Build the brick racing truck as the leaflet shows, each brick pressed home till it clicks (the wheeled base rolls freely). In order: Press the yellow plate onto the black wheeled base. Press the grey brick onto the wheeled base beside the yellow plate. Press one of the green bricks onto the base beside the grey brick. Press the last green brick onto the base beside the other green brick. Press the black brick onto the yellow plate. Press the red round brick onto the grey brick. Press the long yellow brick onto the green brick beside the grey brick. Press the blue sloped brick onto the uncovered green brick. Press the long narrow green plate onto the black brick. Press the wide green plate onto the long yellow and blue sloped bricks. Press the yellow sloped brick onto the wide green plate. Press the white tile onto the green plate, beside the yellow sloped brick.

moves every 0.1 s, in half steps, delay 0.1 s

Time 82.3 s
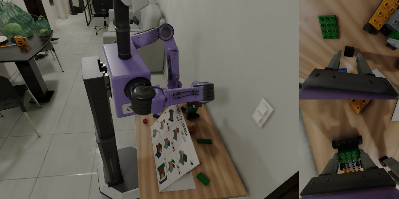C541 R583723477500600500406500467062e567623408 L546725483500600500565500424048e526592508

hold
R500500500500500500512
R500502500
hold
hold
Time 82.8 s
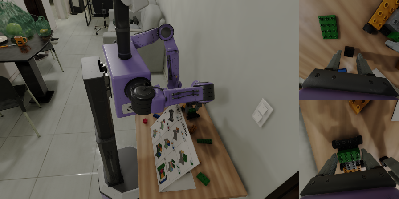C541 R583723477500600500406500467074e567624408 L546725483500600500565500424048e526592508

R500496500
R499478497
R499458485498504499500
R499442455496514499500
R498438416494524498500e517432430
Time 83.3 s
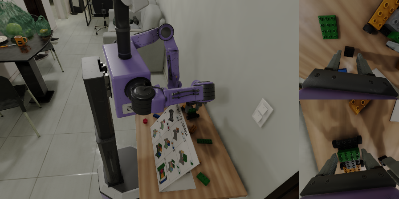C541 R583719475501600499405500468074e568619406 L546725483500600500565500424048e526592508

R498448382492534499500e516428410
R497464356490540498506e511436398
R495480345489544500500e505442393
R495490339487546500500e498450393
R493496338487546502500e492458393
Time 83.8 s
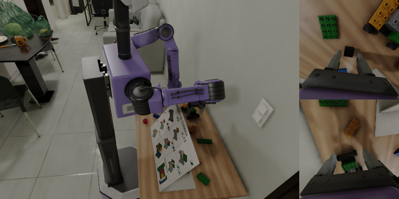C541 R583712450501600494400501493080e570607388 L546725483500600500565500424048e526592508

R493500336487546502500e487466395
R493502336489546502500e481472393
R493504336489548502500e476478396
R491508337488548504500e470484394
R491510337488548504500e465490396
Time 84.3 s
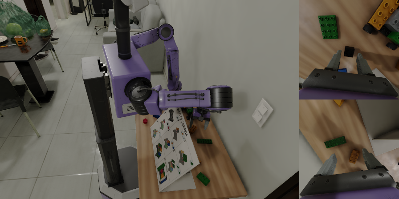C541 R582712423498599488402501520080e566601367 L546725483500600500565500424048e526592508

R491512337487546506500e459496396
R491512337487546506500e454502398
R491514337487546506500e449506401
R490516339489546507500e446514404
R490520339489546507500e442516409
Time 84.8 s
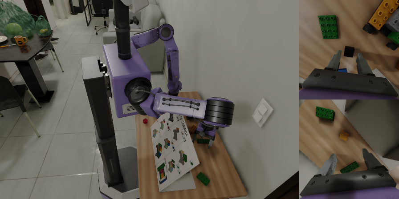C541 R581714392490598482412500548080e557601347 L546725483500600500565500424048e526592508

R491524342489546507500e440520414
R490530345489544507500e444528426
R492536359491540507500e452532440
R492542393494532506500
R494544430494520504500
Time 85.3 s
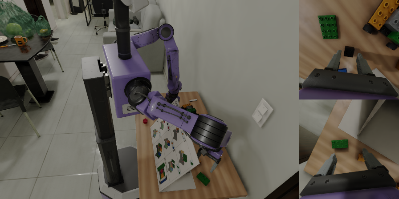C541 R579720362480596481431500573080e547606333 L546725483500600500565500424048e526592508

R497534463
R500524483497504501500
hold
hold
hold
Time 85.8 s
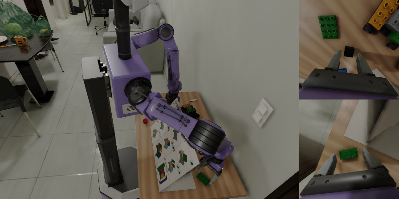C541 R579724357478596481435500576080e548608334 L547725483500600500565500424048e526592508

hold
R499500502500504500500
R499498502501518498500
R497498503501540496500
R497498503502566494500e480506480
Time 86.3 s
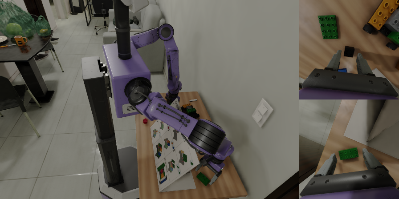C541 R579724357477596483440500580080e548608333 L547725483500600500565500424048e526592508

R497498503505588493500
R499498504503602491500
R501498504503608491500
R501500504502610490500e462506469
R501500504500612489500
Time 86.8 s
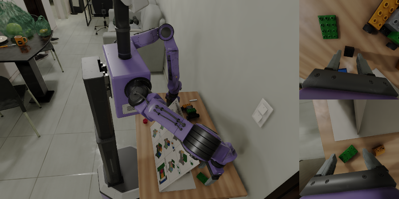C541 R579724358477597500499500600080e542609328 L546725483500600500565500424048e526592508

R502500505498612489500
R503500503495612490500
R504500501495612492500e482478491
R502500501495612492500
R504500499492612493500
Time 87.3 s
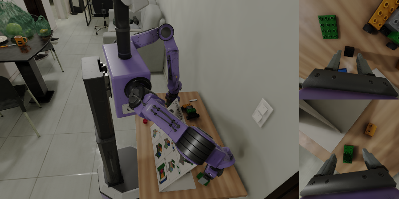C541 R579724358489599511572500569080e538607326 L546725483500600500565500424048e526592508

R503500497492612493500e518450526
R504498495491612495500
R501498496491612497500e536448547
R501498496490612498500
R499500496489612500500e553450570
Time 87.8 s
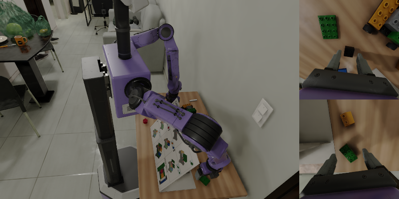C541 R580724358499600509600500509080e543597333 L546725483500600500565500424048e526592508

R499500496489612500500
R499500496490610503500e561460595
R499500496490606503500e559468600
R498502495492596504500e551478595
R499502497494574504500
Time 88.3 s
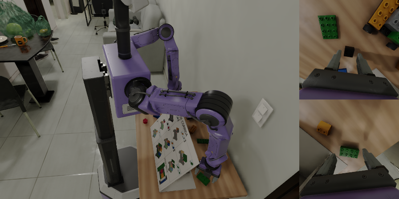C541 R580724357501600502581500442080e554589350 L547725483500600500565500424048e526592508

R499504497497550503500
R499502497497528501500
hold
R500500500
hold
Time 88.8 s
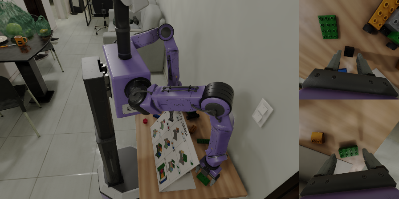C541 R580725356500600500566500425080e557589356 L546725483500600500565500424048e526592508

hold
hold
R499516502e512514509
R497530501e519526513
R497540501e521532512
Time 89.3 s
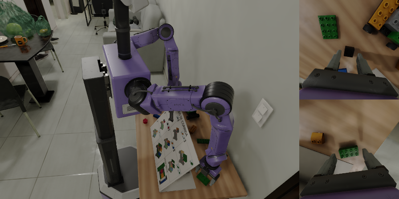C541 R579727357500600500566500425080e558590356 L546725483500600500565500424048e526592508

R499538502e518534509
R500526500e511524504
R500514500e506512502
Re503508499
hold
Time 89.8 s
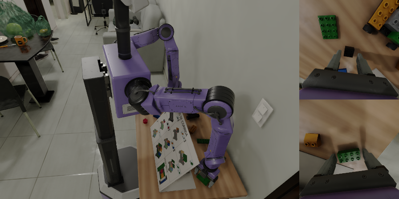C541 R579731357500600500566500425080e561594358 L546725483500600500565500424048e526592508

hold
R500500500500500500470
hold
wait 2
R499496502
R499478502
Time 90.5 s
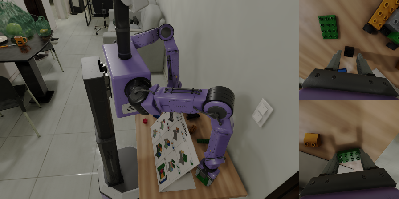C541 R579731357500600500566500425062e561594357 L546725483500600500565500424048e526592508

R499454508500498500500
R501430532500490500500e483436530
R503416563500482500500
R504422595499472502500
R507434622499464502500
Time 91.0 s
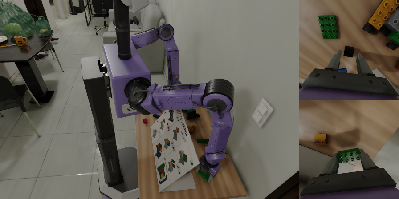C541 R580721362501600500570499429062e558584364 L546725483500600500565500424048e526592508

R508452637499458502500
R508464643500456500500
R506474647502454501500
R508478650502454501500
R506482649502454501500e497494584
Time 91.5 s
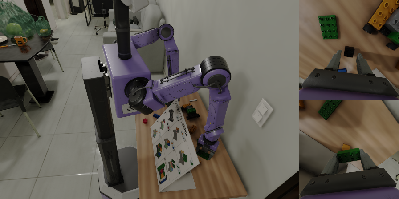C541 R581713388500600500587500450062e558577383 L547725483500600500565500424048e526592508

R507484651500454500500
R507488651500456500500
R509490652500454500500
R507492651502454501500
R507494651502454501500
